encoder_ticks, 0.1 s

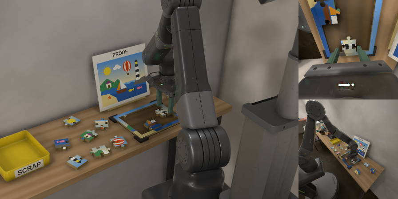R joints 14 44 89 0 47 -114, 519 -185 39, 0 0 -100, 99 16 0, 57. Torso joints 418. Base. Camera -574 586 822, 73 -47 -49, -51 -86 5
2211,2544,3066,2047,2583,756,57,418,0,0,2048

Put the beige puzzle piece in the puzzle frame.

2259,2530,3043,2046,2619,681,62,418,0,0,2048
